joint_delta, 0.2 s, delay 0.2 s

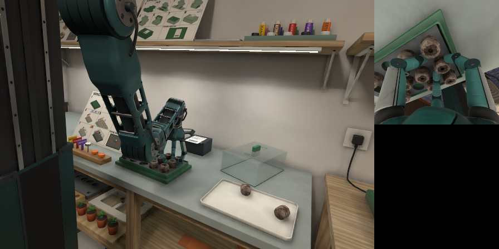R joints -79 21 92 10 -82 163, 156 444 51, 2 -12 -99, 12 -99 12, 38, tips 0 -29 153, 23 13 152, -23 13 152. Torso joints 727. Base. Camera 289 -395 421, -9 97 -24, 99 12 7

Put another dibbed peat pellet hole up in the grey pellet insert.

R500499501501500500499t500498500i499499498m501499498 B500500500
